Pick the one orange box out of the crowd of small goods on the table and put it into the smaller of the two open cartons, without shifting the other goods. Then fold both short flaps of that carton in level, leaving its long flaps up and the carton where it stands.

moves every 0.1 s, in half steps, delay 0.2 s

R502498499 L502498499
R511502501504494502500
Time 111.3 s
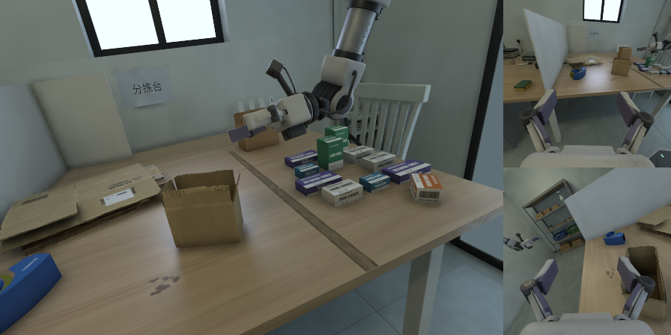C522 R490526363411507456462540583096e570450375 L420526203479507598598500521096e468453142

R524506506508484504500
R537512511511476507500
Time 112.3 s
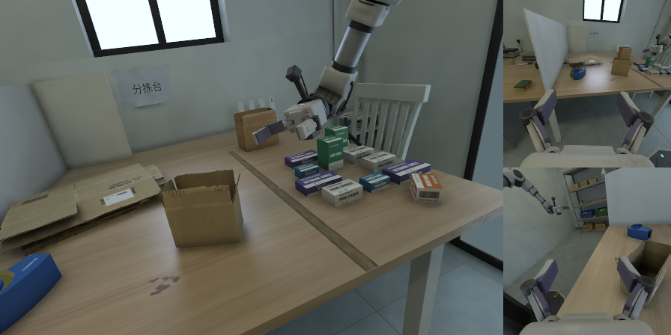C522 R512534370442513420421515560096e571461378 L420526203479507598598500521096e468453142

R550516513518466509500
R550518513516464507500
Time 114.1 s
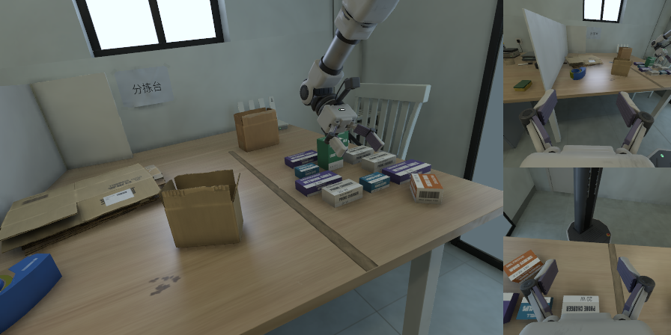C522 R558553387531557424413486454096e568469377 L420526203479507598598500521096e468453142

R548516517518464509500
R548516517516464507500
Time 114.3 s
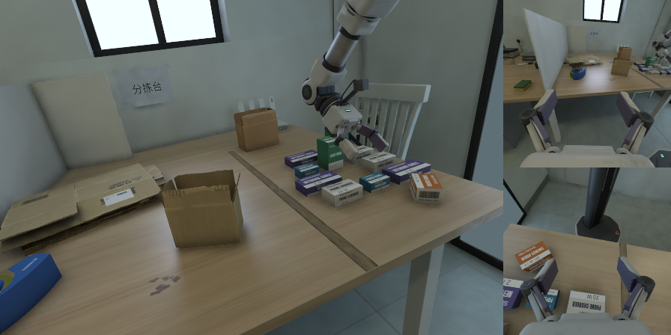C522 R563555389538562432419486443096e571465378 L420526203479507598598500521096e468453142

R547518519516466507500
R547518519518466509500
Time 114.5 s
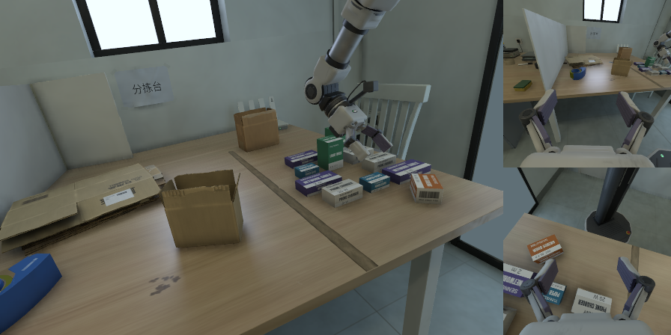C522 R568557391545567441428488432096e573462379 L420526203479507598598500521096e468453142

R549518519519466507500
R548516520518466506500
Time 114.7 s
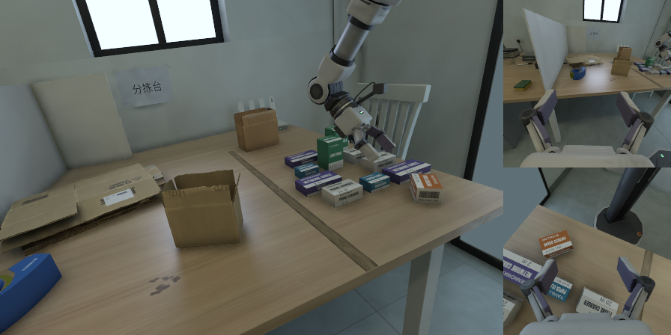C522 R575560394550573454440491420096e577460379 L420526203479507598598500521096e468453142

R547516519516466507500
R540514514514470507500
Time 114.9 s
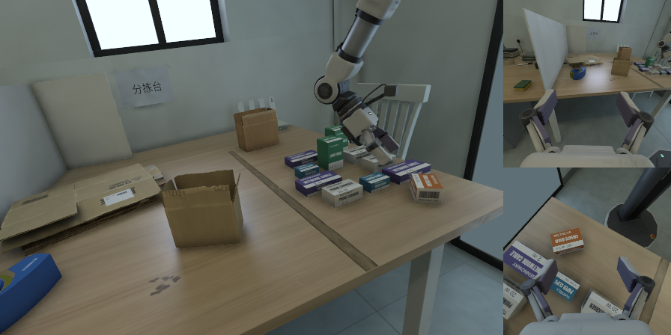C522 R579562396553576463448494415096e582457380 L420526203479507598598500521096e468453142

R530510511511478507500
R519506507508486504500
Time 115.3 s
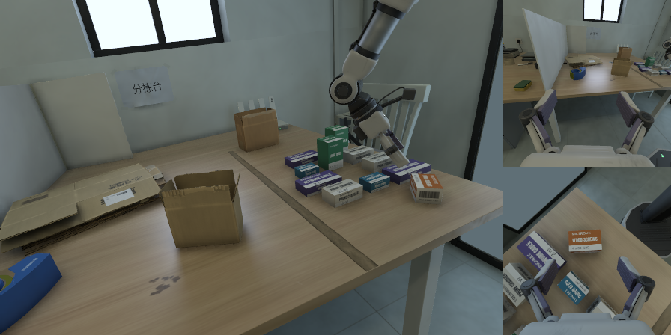C522 R585565399555581479464500407096e591456382 L420526203479507598598500521096e468453142

hold
hold
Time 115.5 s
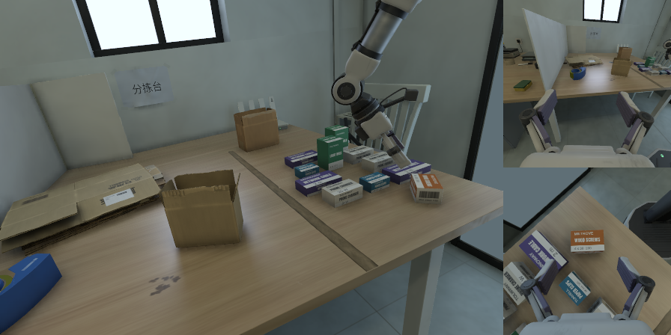C522 R585565399555581479464500407096e591456382 L420526203479507598598500521096e468453142

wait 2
R503496497
hold
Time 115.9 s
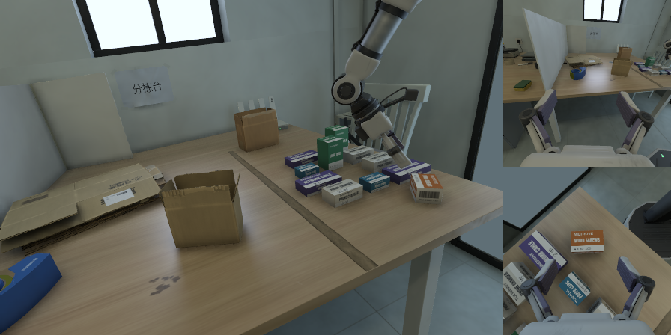C522 R586565399555581479464500407096e591456382 L420526203479507598598500521096e468453142

R503496497
hold
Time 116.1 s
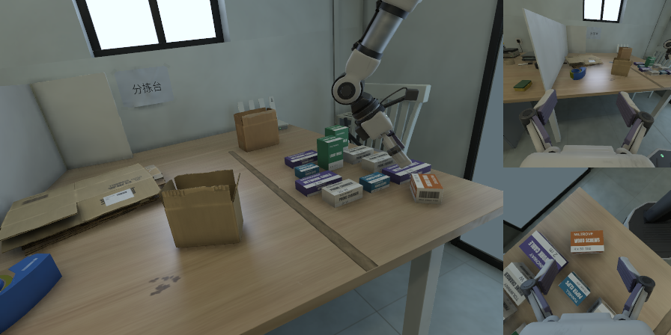C522 R586564399555581479464500407096e591456382 L420526203479507598598500521096e468453142

hold
R511520494500500500495
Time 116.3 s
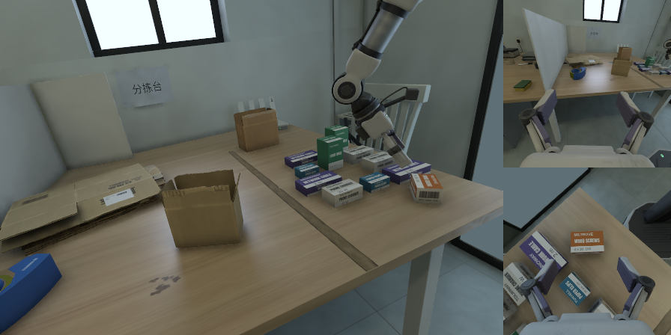C522 R586564399555581479464500407096e592456382 L420526203479507598598500521096e468453142

R519540492
R524548491
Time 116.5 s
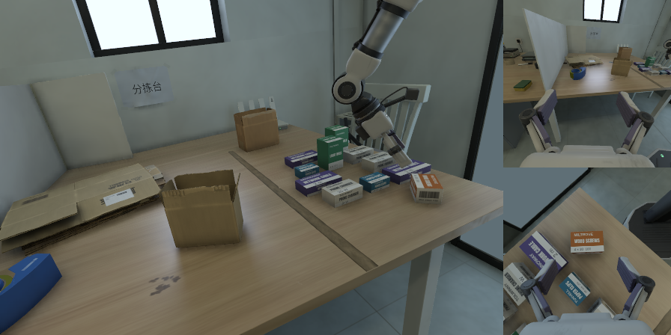C522 R587567398555581479464500407091e591457382 L420526203479507598598500521096e468453142

R525550490
R525542490
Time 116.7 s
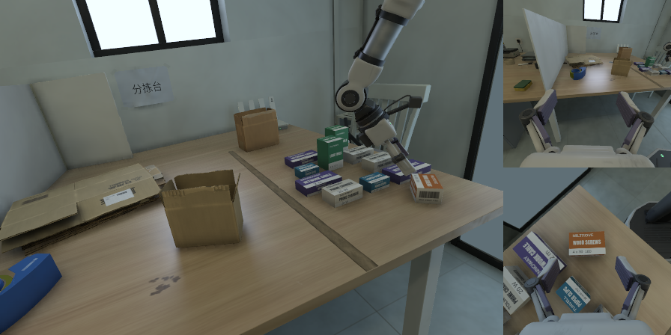C522 R589572398555581479464500407091e589460382 L420526203479507598598500521096e468453142

R521534491
R519528492
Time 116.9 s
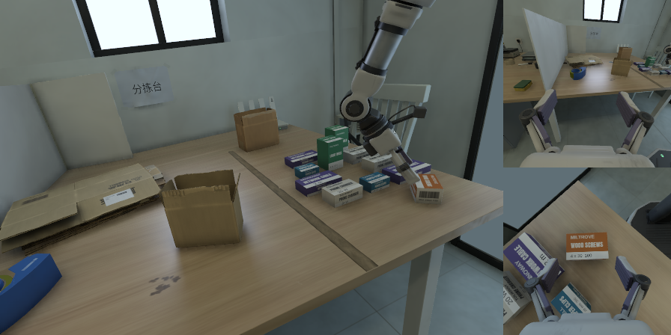C522 R592577397555581479464500407091e587463382 L420526203479507598598500521096e468453142

R516522492
R511512494
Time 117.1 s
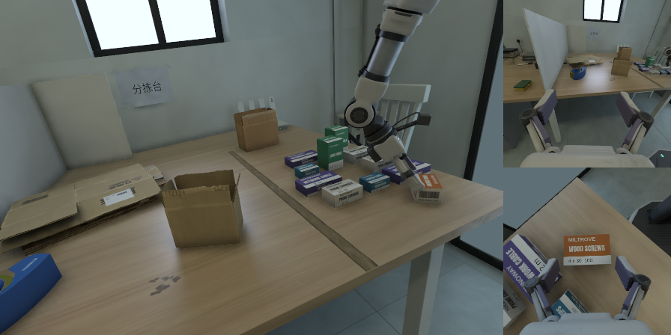C522 R594580396555581479464500407091e586465382 L420526203479507598598500521096e468453142

hold
hold
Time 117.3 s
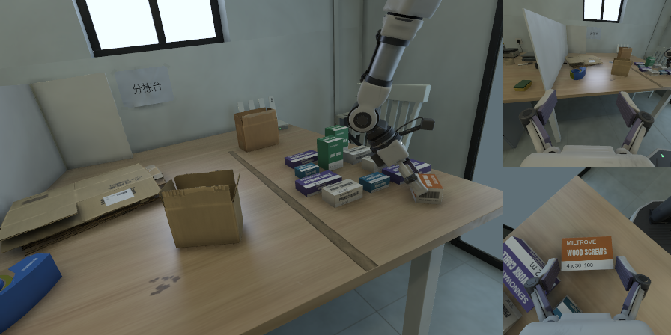C522 R595582396555581479464500407091e586466382 L420526203479507598598500521096e468453142

hold
R502496499500500500486
hold
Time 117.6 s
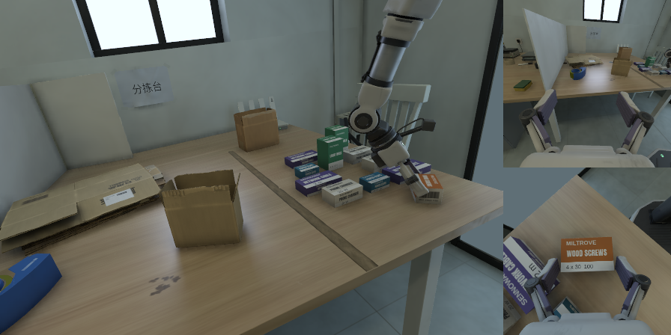C522 R595582395555581479464500407091e586466382 L420526203479507598598500521096e468453142

R502498499
hold
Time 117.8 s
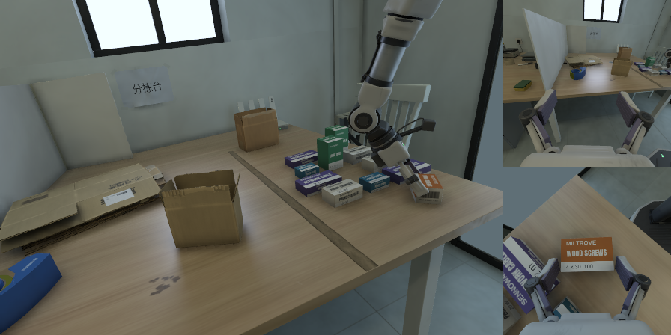C522 R595582396555581479464500407086e586466382 L420526203479507598598500521096e468453142

R503482497
R502454499500500500497
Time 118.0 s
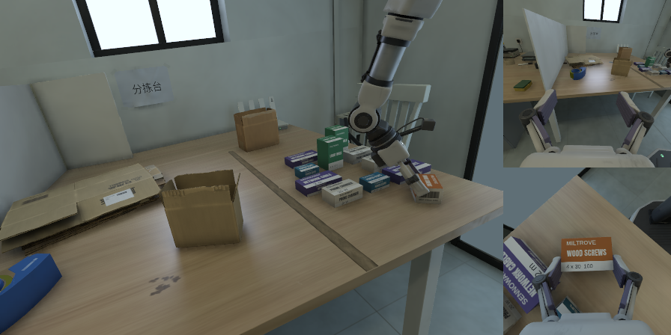C522 R595582396555581479464500407079e586466382 L420526203479507598598500521096e468453142

R495426497500494500500
R482406494500486500500
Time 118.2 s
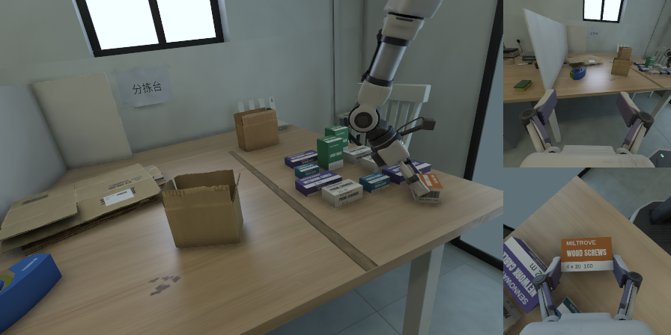C522 R595578396555581479464500407079e591463383 L420526203479507598598500521096e468453142

R467398491500476500500
R453402490499470498500
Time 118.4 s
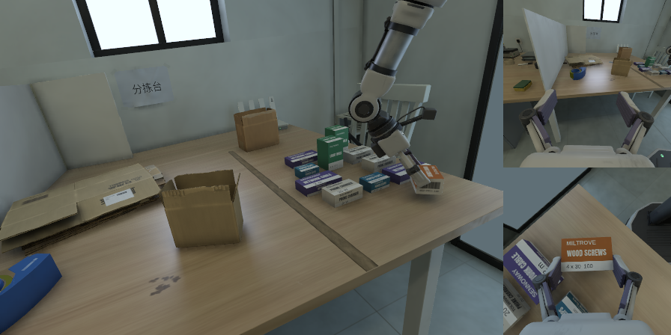C522 R593568395555581482469500405079e600458383 L420526203479507598598500521096e468453142

R443408490500464497500
R436418488500462497500
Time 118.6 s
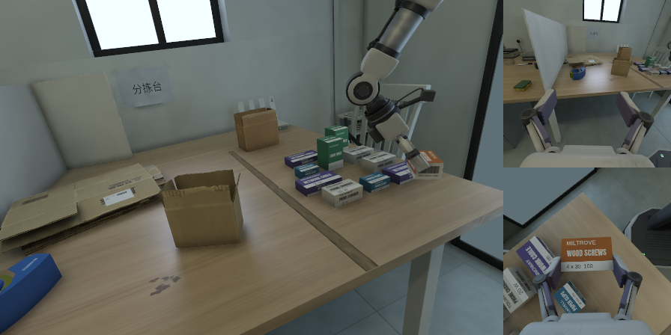C522 R587558395557582488480500402079e603453382 L420526203479507598598500521096e468453142

R429432486499462498500
R423446486499464498500
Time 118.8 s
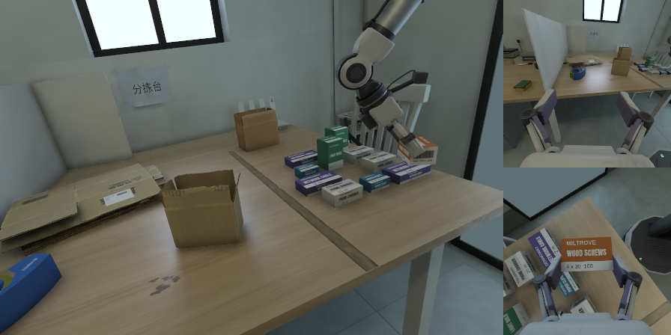C522 R580549394558581497495501400079e599446380 L420526203479507598598500521096e468453142

R418458485500462500500
R413468483500462500500
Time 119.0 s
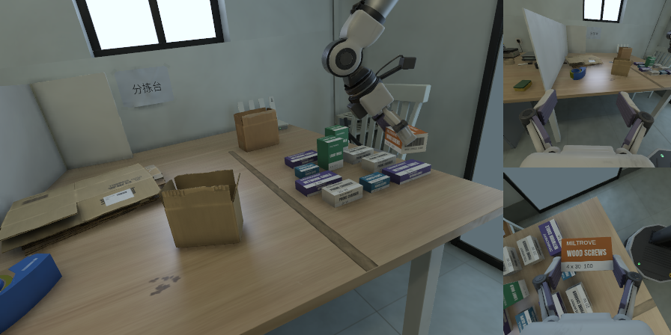C522 R574544393559581503505500400079e589439377 L420526203479507598598500521096e468453142

R409478484498462501500
R404488484498462501500
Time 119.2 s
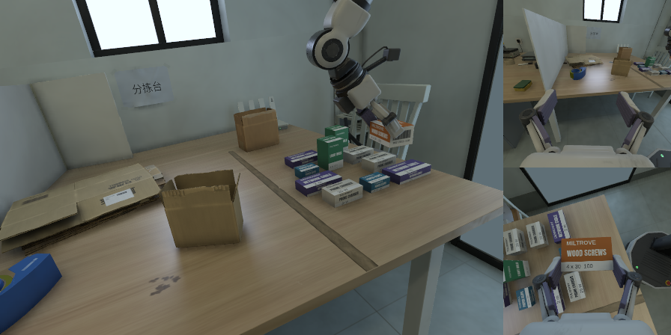C522 R562540391557581514523500403079e577433372 L420526203479507598598500521096e468453142

R401496484500462500500
R401498484500462500500
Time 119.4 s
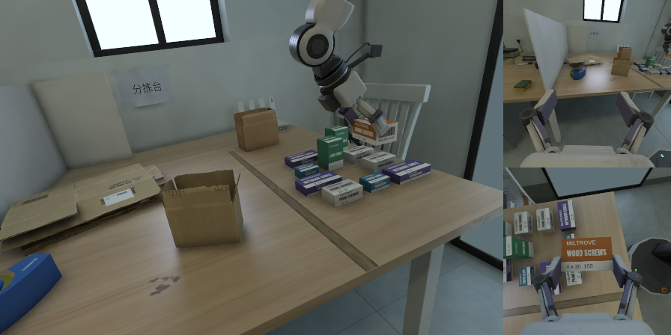C522 R552538389555581522537500407079e565429365 L420526203479507597598500521096e468453142

R401498484498462501500
R401498484498462501500
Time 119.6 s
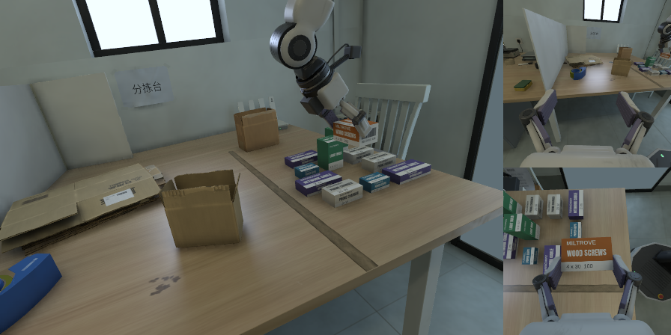C522 R543538388553580528546500411079e554428357 L420526203479507597598500521096e468453142

R401500484500462503500
R398500483500460503500
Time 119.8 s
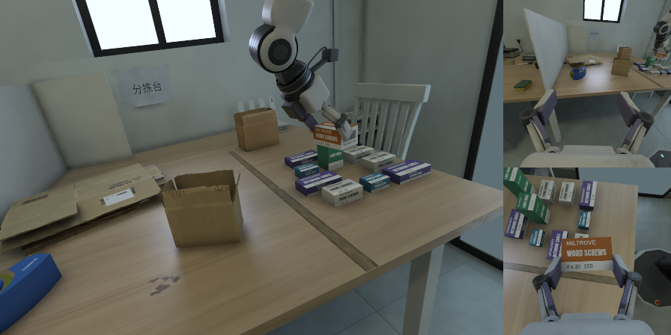C522 R530538386547580536561499421079e545428350 L420526203479507598598500521096e468453141

R399500485498460501500
R398498483498462501500
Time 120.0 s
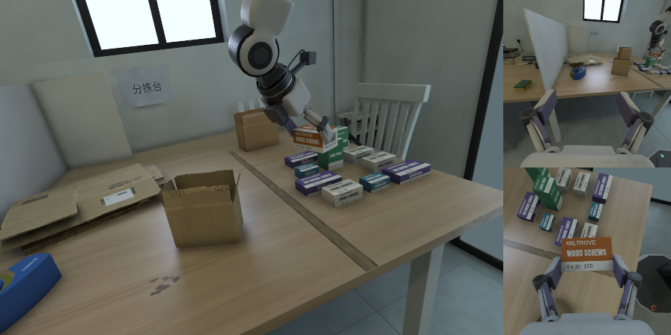C522 R519538384541580543572500431079e538429343 L420526202479507598598500521096e468453141

R398498483500462503500
R398500483500460503500
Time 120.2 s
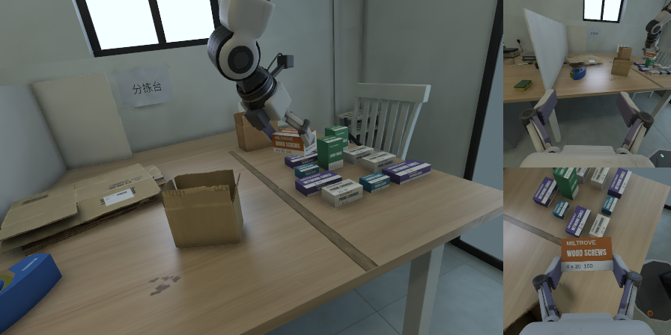C522 R510538382537581546579499439079e532431337 L420526202479507598598500521096e468453141

R398500483500460503500
R398500483500460503500
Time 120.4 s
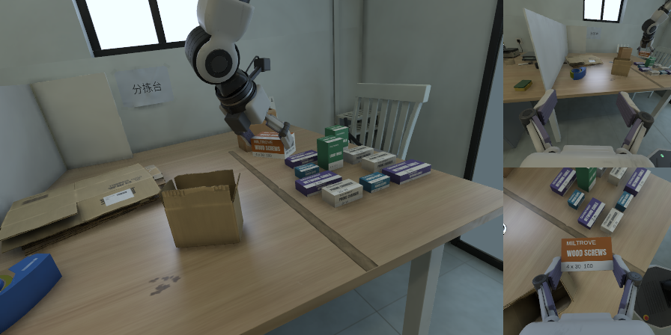C522 R496538380528581552589499454079e527433331 L420526202479507598598500521096e468453141

R401500484498460501500
R401498484500462500500
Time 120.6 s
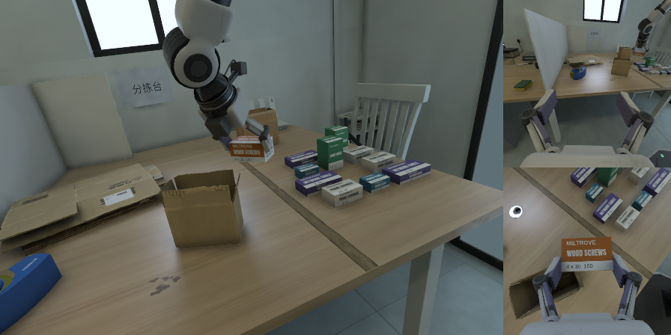C522 R488538379522581555593499464079e524436327 L420526202479507598598500521096e468453141

R409498484501464502500
R430500488500472503500
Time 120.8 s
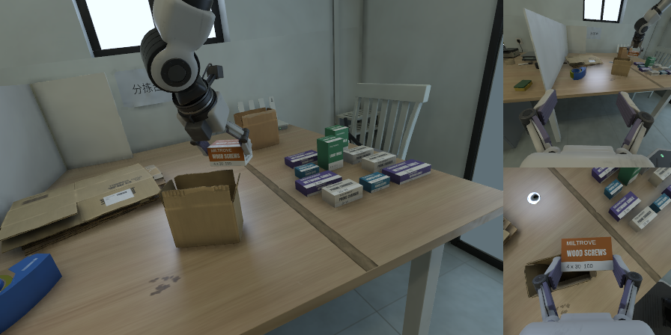C522 R477538377514581557597499478079e521439323 L420526202479507598598500521096e468453141

R455498493500482503500
R482498497
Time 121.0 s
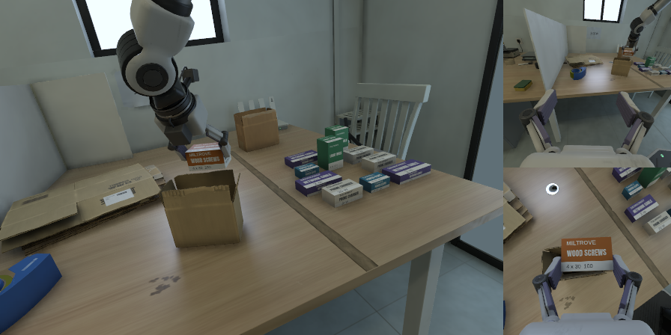C522 R468538375507581559599499490079e519442321 L420526202479507598598500521096e468453141

R497498500500496503500
hold
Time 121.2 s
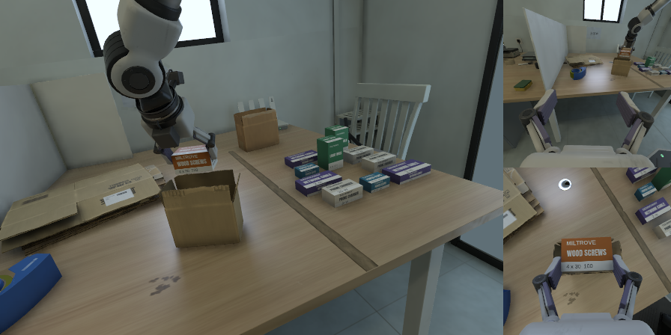C522 R463538374504581559600499495079e518443321 L420526202479507598598500521096e468453141

hold
R504522502498500501500
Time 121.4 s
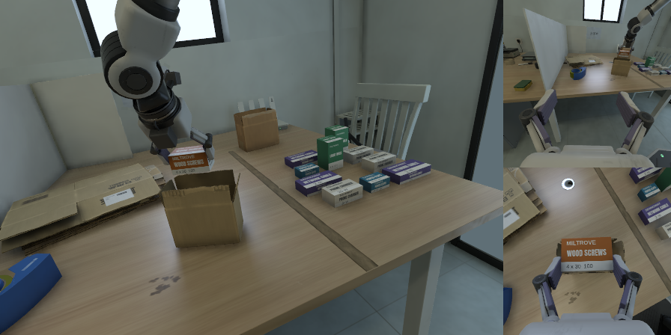C522 R463539374503581559600500496079e518443321 L420526202479507598598500521096e468453141

R507548505494500502500
R508560506487500503500
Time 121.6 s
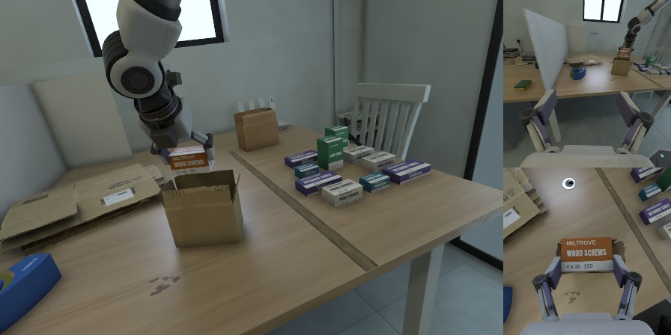C522 R463539374503581558600500496079e518444321 L420526202479507598598500521096e468453141

R507556505481500503500
R507550505473500502500
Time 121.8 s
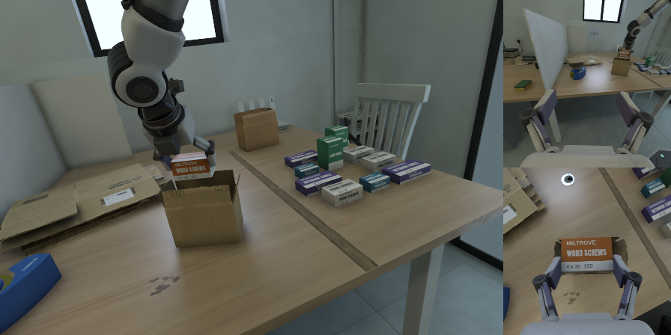C522 R464546375502583556600500495079e518448323 L420526202479507598598500521096e468453141

R505544506467500501500
R504538507466500502500
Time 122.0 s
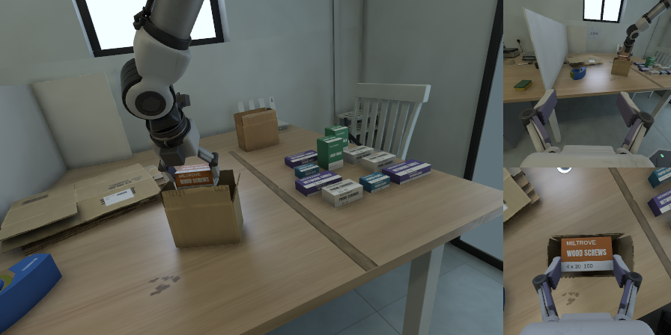C522 R464553376502589546600500495079e518452327 L420526202479507598598500521096e468453141

R502538506466500502500
R504542505467500504500
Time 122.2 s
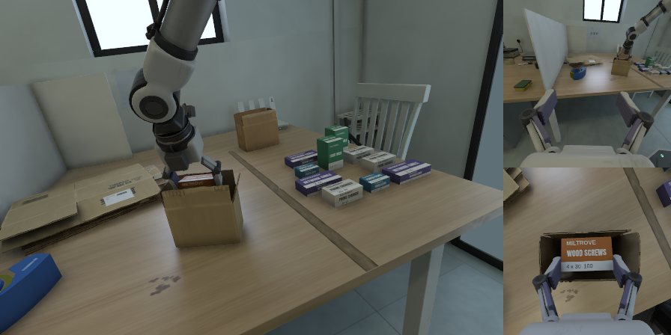C522 R464557376502593537600500495079e519457331 L420526202479507598598500521096e468453141

R504544507470500504500
R504542507474498503500
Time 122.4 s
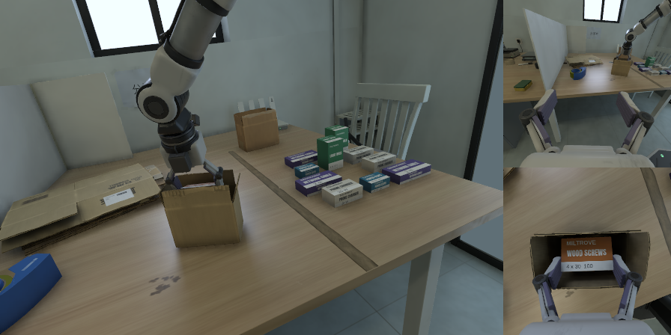C522 R464563377501598522600500495079e520462335 L420526202479507598598500521096e468453141

R504538505481498503500
R504532505488500502500
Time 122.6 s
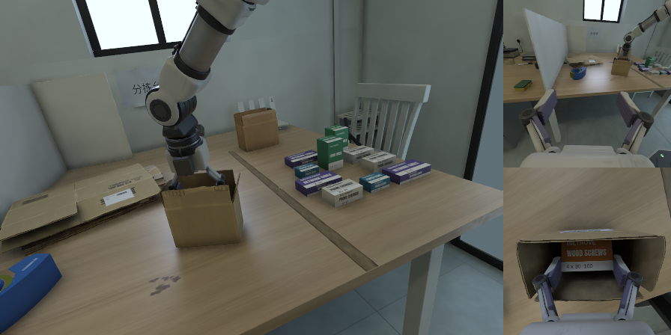C522 R464567378500599514600500495079e522470338 L420526202479507598598500521096e468453141

R504526502493500501500
R504524502
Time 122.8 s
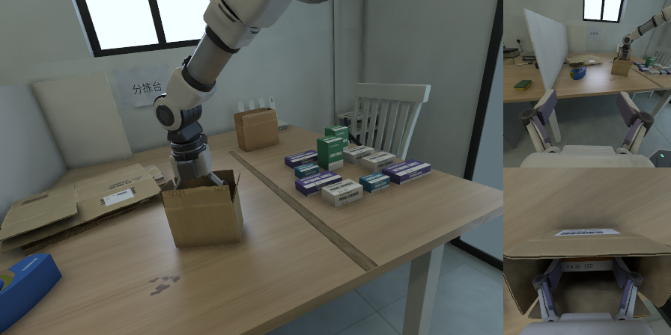C522 R464571378500600508600500496079e522476339 L420526203479507598598500521096e468453141

R504520502
R506510501
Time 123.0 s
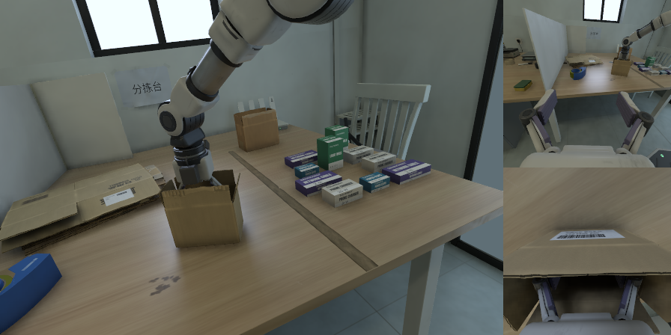C522 R464574378500600505600500496079e523481339 L420526202479507598598500521096e468453141

hold
hold
